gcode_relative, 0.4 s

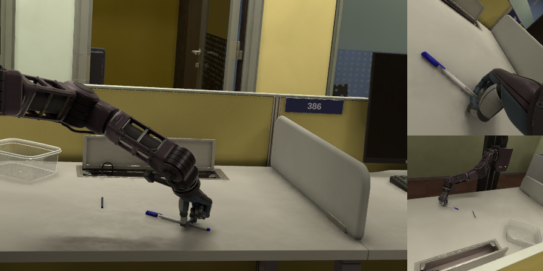R 295 -636 -2, 0 0 -100, 73 -69 0, 0, tips 15 29 90, 16 47 91, 6 38 54, -9 35 49, -18 35 44. Camera -1199 -260 545, 95 -25 -20, -24 -97 8

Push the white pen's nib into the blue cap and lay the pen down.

G91 G1 X5.7 Y6.5 Z-0.9
